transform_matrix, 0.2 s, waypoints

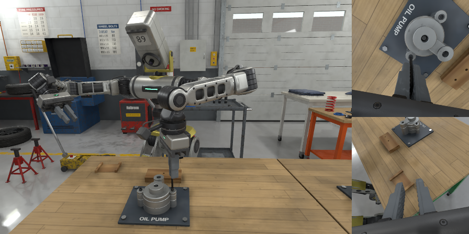R 470 -131 212, 1 77 -64, 100 0 0, 21. L 490 329 116, 0 0 -100, -68 -73 0, 5. Base. Camera 911 562 404, -85 -45 -26, -47 88 -1
right matrix: 0.001 1.000 0.005 0.470 0.643 -0.005 0.766 -0.131 0.766 0.002 -0.643 0.212; gripper: 0.021
left matrix: 0.734 -0.679 0.003 0.490 -0.679 -0.734 0.001 0.329 0.002 -0.002 -1.000 0.116; gripper: 0.005
base: 0.000 0.000 0.000

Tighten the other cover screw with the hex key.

right matrix: 0.001 1.000 0.005 0.470 0.642 -0.005 0.766 -0.131 0.766 0.002 -0.642 0.212
left matrix: 0.342 -0.940 -0.002 0.491 -0.940 -0.342 -0.002 0.329 0.001 0.002 -1.000 0.115; gripper: 0.000
